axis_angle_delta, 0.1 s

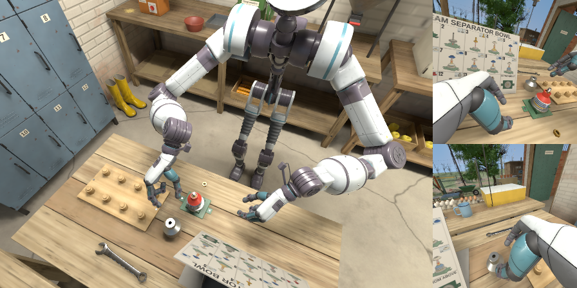R 794 -183 163, 35 44 -83, 77 -63 -1, 32, tips 21 22 153, 22 94 155, 9 54 93. L 679 81 93, -1 -70 -71, -100 1 0, 19, tips 21 -30 153, 22 -85 155, 9 -54 93. Base. Camera 1013 90 899, -56 -23 -79, -40 92 2

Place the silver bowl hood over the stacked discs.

right position: 2.2 -0.6 -2.3; rotation: -0.12 -0.67 0.73 1.0; gripper: 3.3; thumb: 0.0 0.0 0.0; middle: 0.0 0.1 0.0
left position: 0.0 0.0 0.0; thumb: 0.0 0.0 0.0; index: 0.0 0.0 0.0; middle: 0.0 0.0 0.0
base: 0.0 0.0 0.0
